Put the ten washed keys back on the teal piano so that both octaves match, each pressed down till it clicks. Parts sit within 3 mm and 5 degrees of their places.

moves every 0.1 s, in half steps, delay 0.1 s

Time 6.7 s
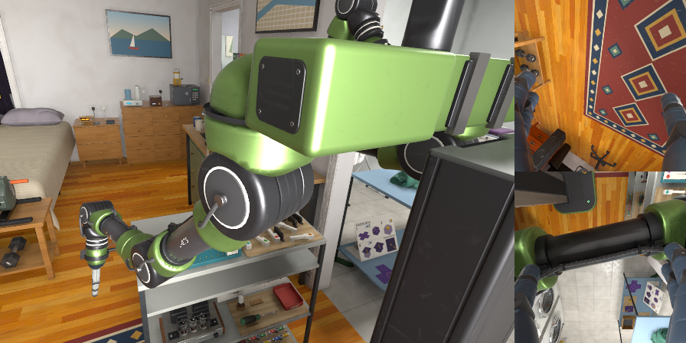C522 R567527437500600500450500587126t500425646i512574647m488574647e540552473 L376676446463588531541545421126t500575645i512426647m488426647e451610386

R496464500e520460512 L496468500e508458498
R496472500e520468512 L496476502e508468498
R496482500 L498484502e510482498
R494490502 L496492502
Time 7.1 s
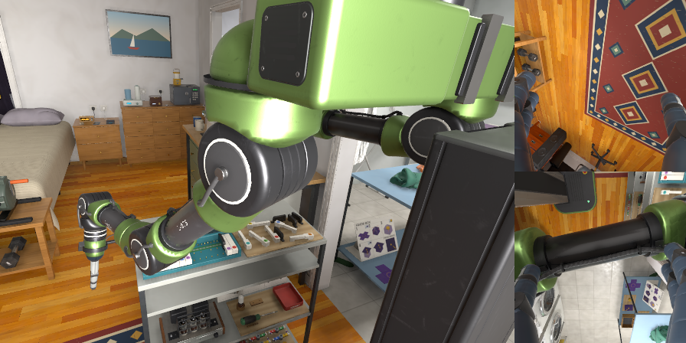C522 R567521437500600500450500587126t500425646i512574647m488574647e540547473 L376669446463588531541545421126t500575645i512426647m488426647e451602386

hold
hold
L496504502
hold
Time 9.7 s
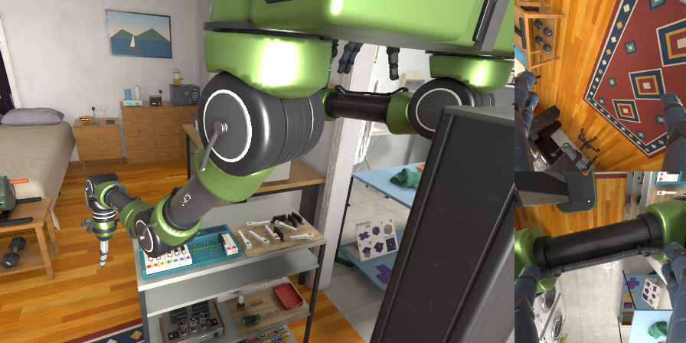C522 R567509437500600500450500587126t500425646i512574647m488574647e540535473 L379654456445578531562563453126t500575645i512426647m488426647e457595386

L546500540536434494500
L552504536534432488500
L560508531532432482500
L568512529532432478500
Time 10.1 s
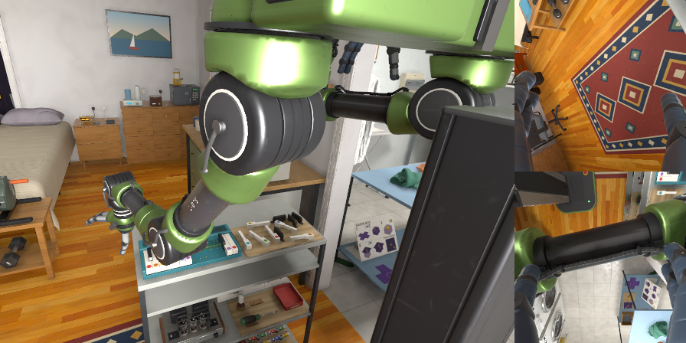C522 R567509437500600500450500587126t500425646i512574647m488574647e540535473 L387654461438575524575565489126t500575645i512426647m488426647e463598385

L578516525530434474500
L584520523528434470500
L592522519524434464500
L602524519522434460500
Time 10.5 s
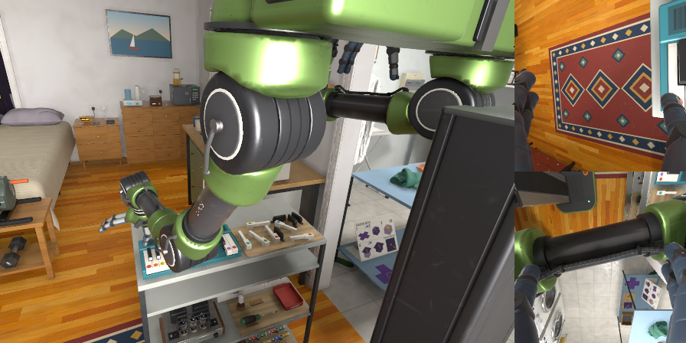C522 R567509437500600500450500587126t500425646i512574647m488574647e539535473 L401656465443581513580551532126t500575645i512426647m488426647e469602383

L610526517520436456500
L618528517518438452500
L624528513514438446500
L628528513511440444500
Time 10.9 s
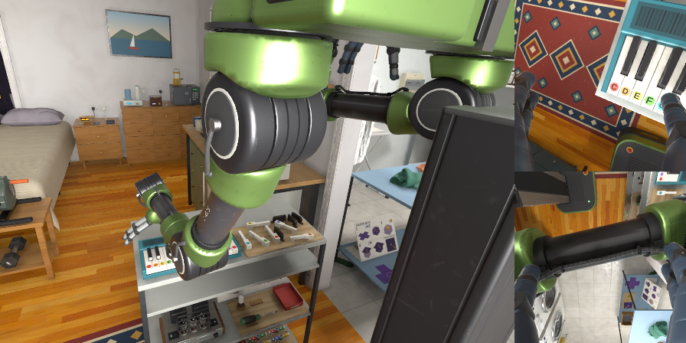C522 R567509437500600500450500587126t500425646i512574647m488574647e539535473 L421660468463593505571525566126t500575645i512426647m488426647e475605381

L620524509504448446500
L606520509502456452500
L578516505500468464500
L552512504500480474500
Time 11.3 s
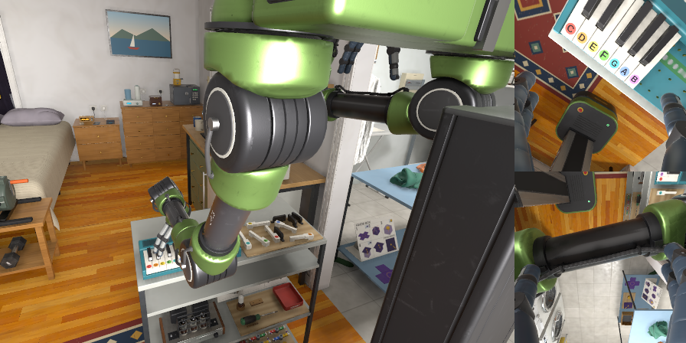C522 R567509437500600500450500587126t500425646i512574647m488574647e539535473 L443663469492600500551504586126t500575645i512426647m488426647e479607379

L526508502500490486500
hold
hold
hold
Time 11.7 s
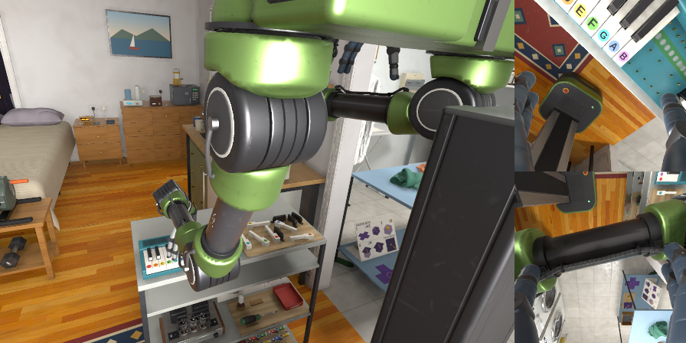C522 R567509437500600500450500587126t500425646i512574647m488574647e539535473 L448664469500600500546500589126t500575645i512426647m488426647e480607378

hold
hold
L496506502
L494508502
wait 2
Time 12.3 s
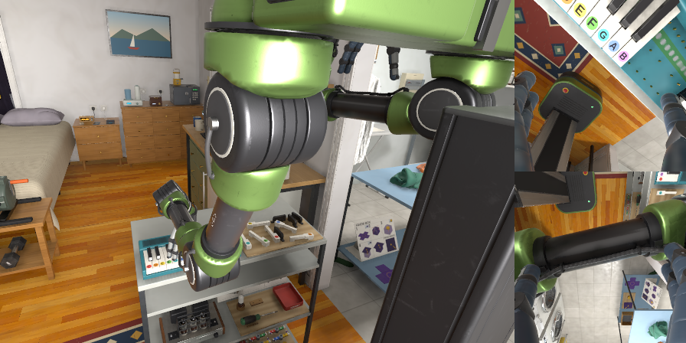C522 R567509437500600500450500587126t500425646i512574647m488574647e539535473 L448665469500600500546500589126t500575645i512426647m488426647e480607378

hold
hold
B502499496
B506497486
B511494474
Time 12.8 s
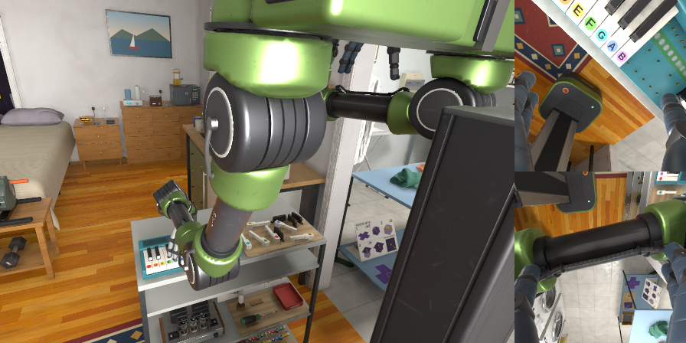C522 R568509437500600500451500587126t500425646i512574647m488574647e541535474 L450664472500600500547500588126t500575645i512426647m488426647e480607381

B516491461
B521488450
B526485441
B529483434
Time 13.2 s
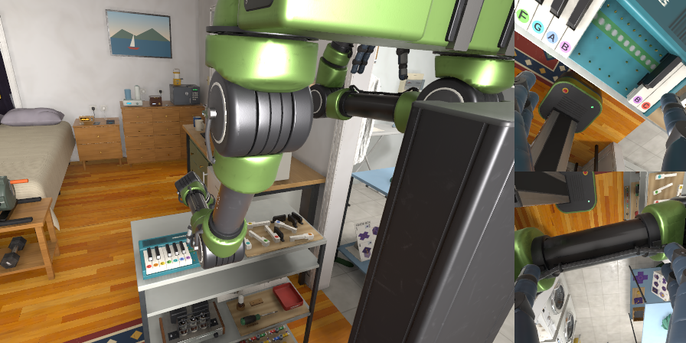C522 R580509445500600500464500593126t500425646i512574647m488574647e560536486 L468665496500600500559500581126t500575645i512426647m488426647e485607402

B530482427
B531482424
B532481423
B534481421
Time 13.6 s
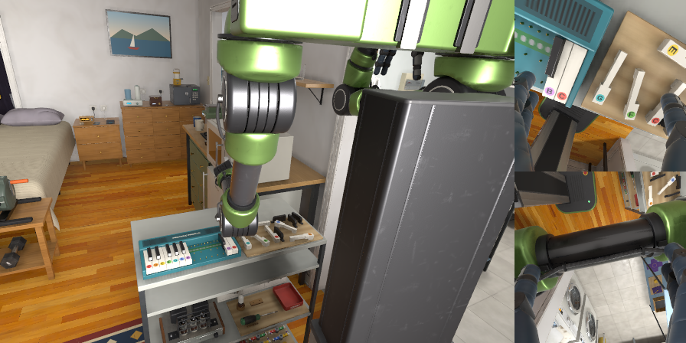C522 R600509457500600499486501599126t500425646i512574647m488574647e591534498 L502666530500600499576501565126t500575645i512426647m488426647e499608430

B531481425
B528482432
B524485440
B520488448
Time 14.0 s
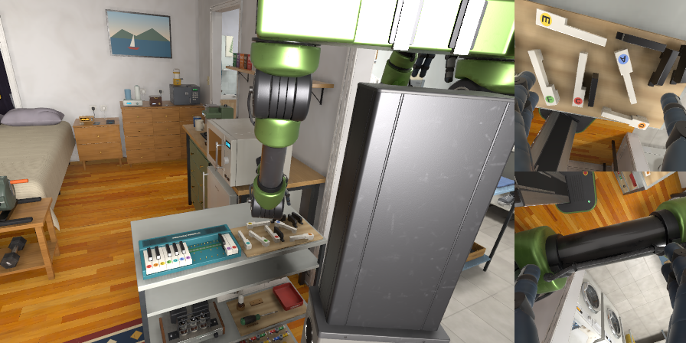C522 R623509457499600500507500600126t500425646i512574647m488574647e619532503 L542665550499600500588500548126t500575645i512426647m488426647e517609453

B516491458
B512494470
B508496483
hold
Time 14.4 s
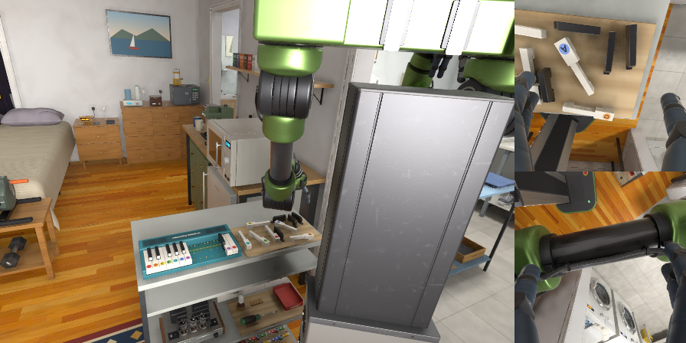C522 R631509457500600500516500599126t500425646i512574647m488574647e636534502 L559665557500600500592500540126t500575645i512426647m488426647e527608465

L500498498
hold
hold
hold
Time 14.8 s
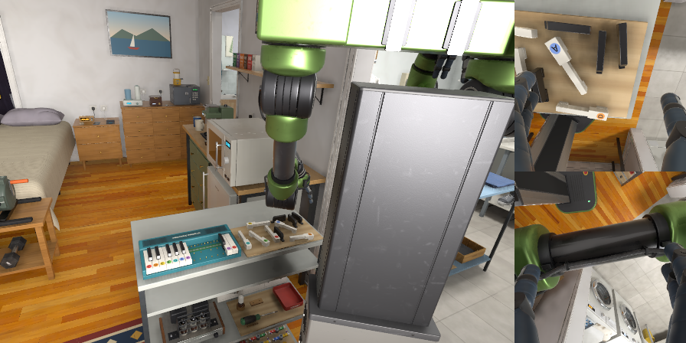C522 R631509457500600500516500599126t500425646i512574647m488574647e637534502 L560665557500600500592500540126t500575645i512426647m488426647e527608465

hold
hold
hold
hold
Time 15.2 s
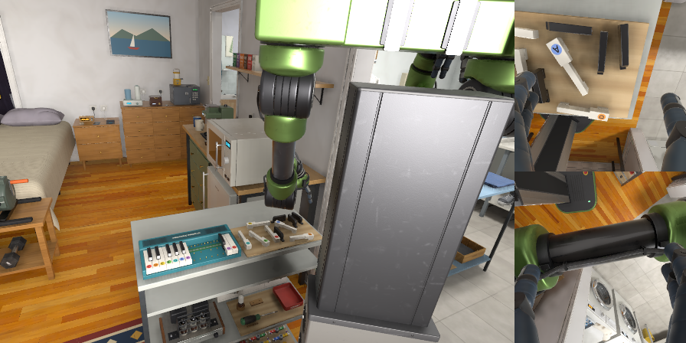C522 R631509458500600500516500599126t500425646i512574647m488574647e636534502 L560665558500600500592500540126t500575645i512426647m488426647e527608466

hold
hold
hold
L498510500t500497500i500503500m500503500
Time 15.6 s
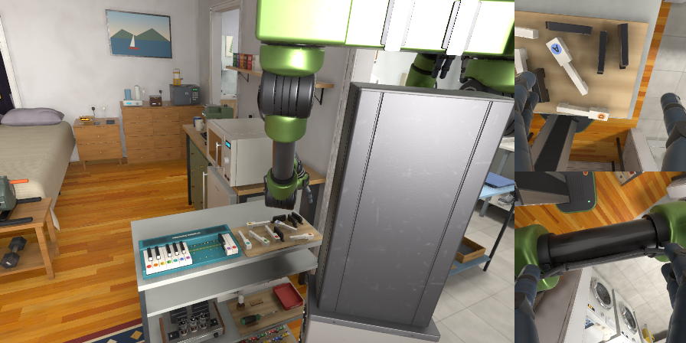C522 R631509457500600500516500599126t500425646i512574647m488574647e636534502 L560665558500600500592500540126t500575645i512426647m488426647e527608465

L498522502t500489500i500511500m500511500
L498540504t500488500i500512500m500512500
L496550504500498500500t500489500i500511500m500511500
L496548506t500489500i500511500m500511500
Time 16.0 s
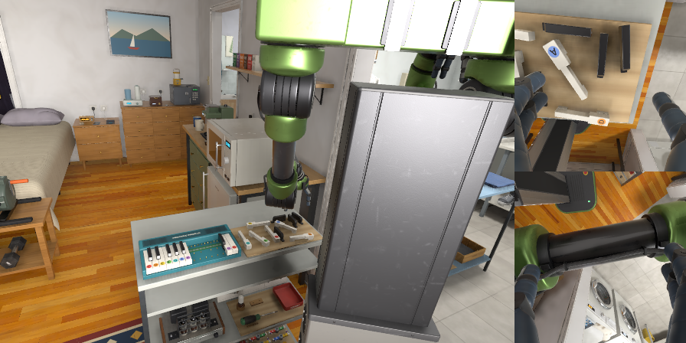C522 R631509458500600500516500599126t500425646i512574647m488574647e636534502 L559671559500600500592500540108t500563646i512438647m488438647e527607467

L494540506t500489500i500511500m500511500
L496540506t500489500i500511500m500511500
L496544504t500489500i500511500m500511500
L498540502502498500500t500489500i500511500m500511500
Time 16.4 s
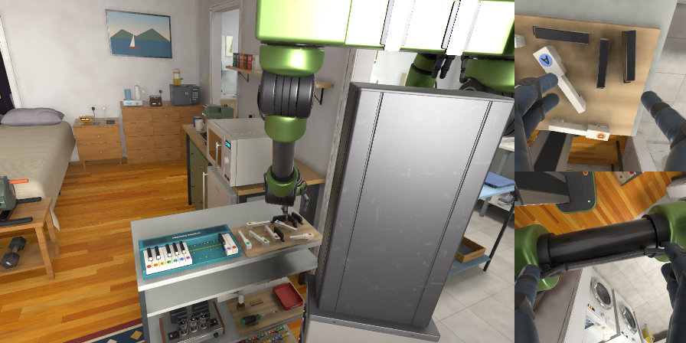C522 R631509457500600500516500599126t500425646i512574647m488574647e636534502 L559679560500600500592500540082t500550646i512451647m488451647e527606469

L500530498t500489500i500511500m500511500
L500516496t500489500i500512500m500512500
Lt500489500i500512500m500512500
Lt500488500i500512500m500512500
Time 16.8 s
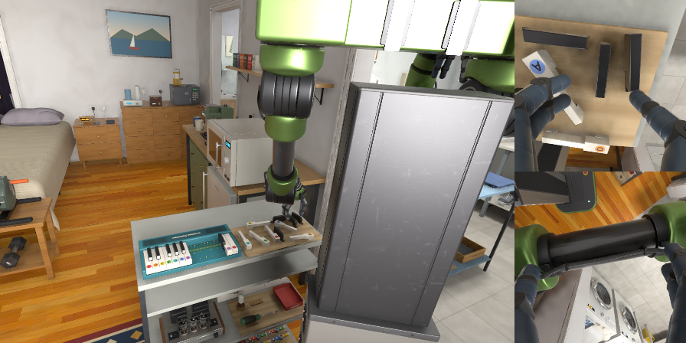C522 R631509458500600500516500599126t500425646i512574647m488574647e636534502 L559683560500600500591500541056t500537646i512465647m488465647e528606470

Lt500488500i500512500m500512500
L500498498t500487500i500513500m500513500
Lt500496499i500503499m500503499
Lt500487496i500510497m500510497
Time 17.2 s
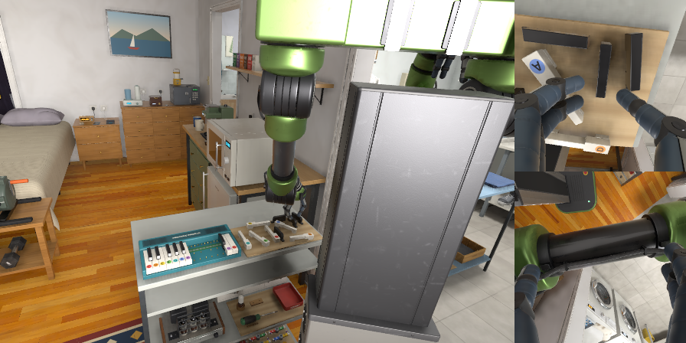C522 R631509457500600500516500599126t500425646i512574647m488574647e636534502 L559683560500600500591500541030t500524646i512477647m488477647e528606470

Lt500497499i500502499m500502499
L502496496t500487496i500510498m500510498
L502492494t500501502i500500502m500500502
Lt500496500i500503500m500503500
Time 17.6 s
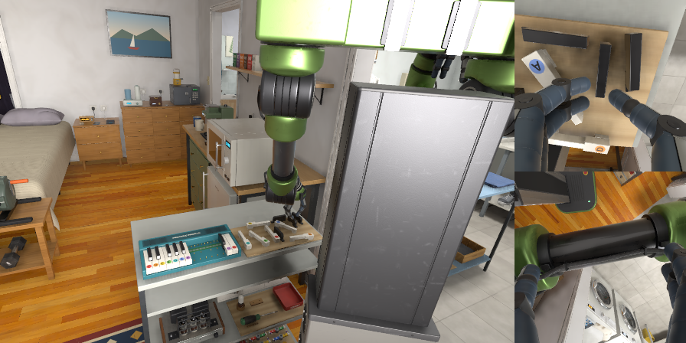C522 R631509458500600500516500599126t500425646i512574647m488574647e636534502 L559683560500600500591500541014t500514643i512484645m488484645e528606469

Lt500489496i500509497m500509497
Lt500503501i500499500m500499500
hold
hold
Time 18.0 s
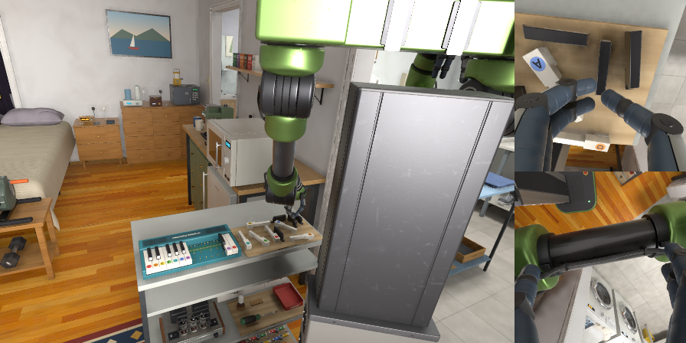C522 R631509457500600500516500599126t500425646i512574647m488574647e636534502 L559682560500600500591500541013t500515644i512485645m488485645e528606469

L500506498
L500516498i500499501m500499501
L502524498
L500526498i500499500m500499500
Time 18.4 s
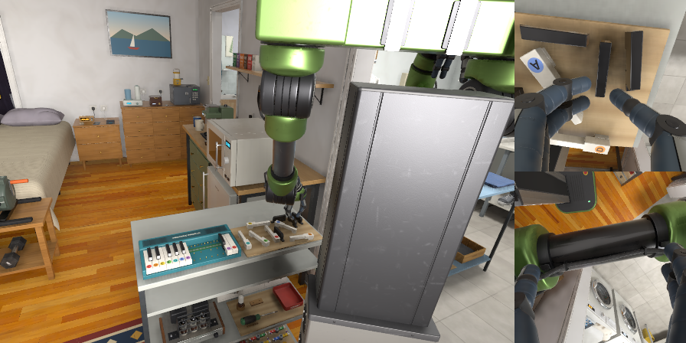C522 R631509457500600500516500599126t500425646i512574647m488574647e636534502 L559685560500600500591500541020t500519645i512482647m488482647e528606470

L500522500t500496499i500502499m500502499
L500516500t500501500i500501500m500501500
L500510500t500497499i500503499m500503499
Lt500495498i500505499m500505499
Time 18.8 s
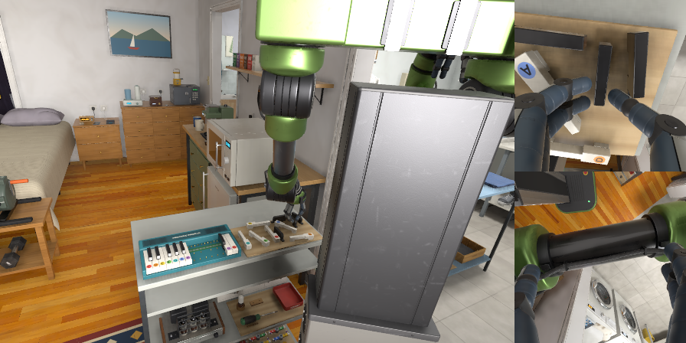C522 R631509458500600500516500599126t500425646i512574647m488574647e636534502 L559688560500600500591500541018t500518645i512483646m488483646e528605472

L500500496t500492497i500506498m500506498
Lt500500501i500501501m500501501
Lt500505502i500497501
Lt500500501i500501500m500501500
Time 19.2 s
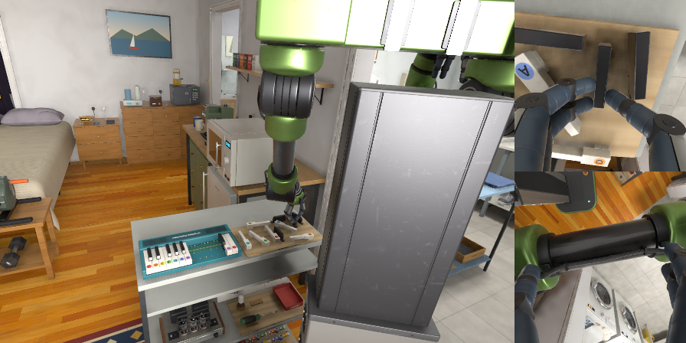C522 R631509457500600500516500599126t500425646i512574647m488574647e636534502 L559689560500600500591500541013t500515645i512485646m488486646e528605471

Lt500493497i500506498m500506498
Lt500488495i500510497m500509497
Lt500502501i500500501m500500501
Lt500499500i500501500m500501500
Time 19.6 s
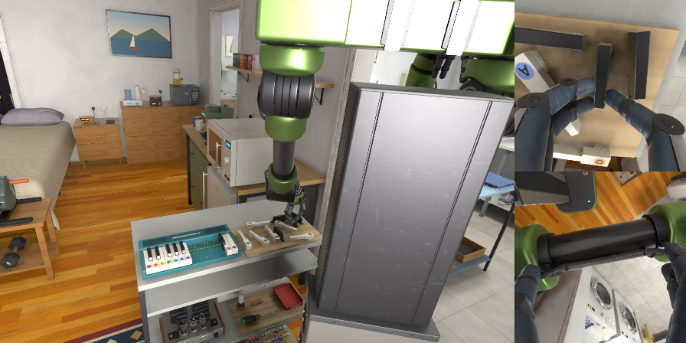C522 R631509458500600500516500599126t500425646i512574647m488574647e636534502 L559689560500600500591500541009t500513644i512487646m488488646e528605471

Lt500495498i500504498m500505498
Lt500489496i500508497m500508497
Lt500490496i500507497m500508497
Li500507497m500508497
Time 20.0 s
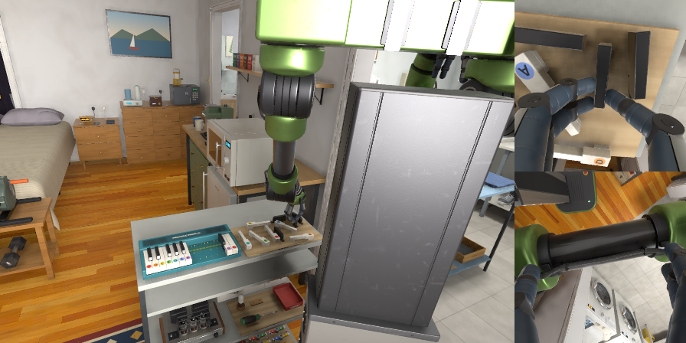C522 R631509457500600500516500599126t500425646i512574647m488574647e636534502 L559689560500600500591500541008t500512644i512488646m488488646e528605471

Li500508497
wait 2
L500486498
L500472498
L500448498
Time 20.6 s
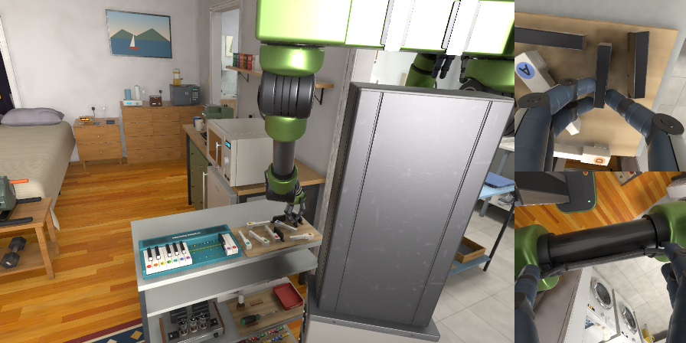C522 R631509458500600500516500599126t500425646i512574647m488574647e636534502 L559687560500600500591500541008t500512644i512488645m488488646e528605471

L498432496
L490430492500502500500
L476440482498504500500
L454460470498506500500
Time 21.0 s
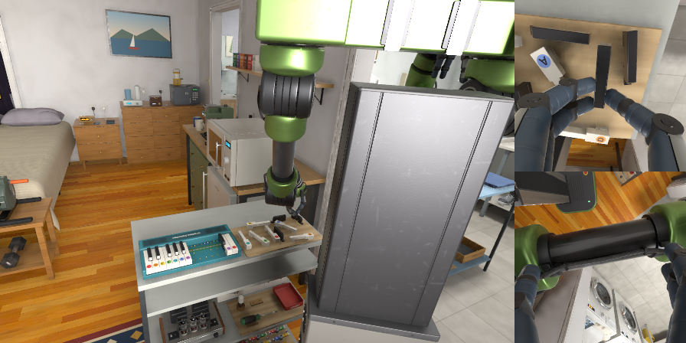C522 R631509457500600500516500599126t500425646i512574647m488574647e636534502 L558676559500600500592500540008t500512644i512488645m488488646e527607467

L430478453498508502500
L405492437498508502500
L387496425498510504500
L375498417498508504500
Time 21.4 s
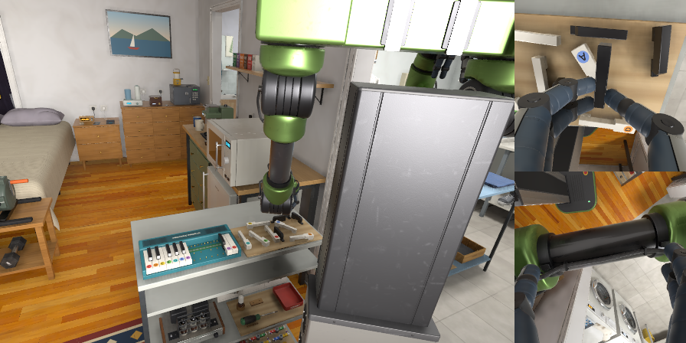C522 R631509458500600500516500599126t500425646i512574647m488574647e636534502 L543673550499600500593501536008t500512644i512488645m488488646e522612457

L373498415498508504500
L371500413498506504500
L371500413498504504500
L371500413
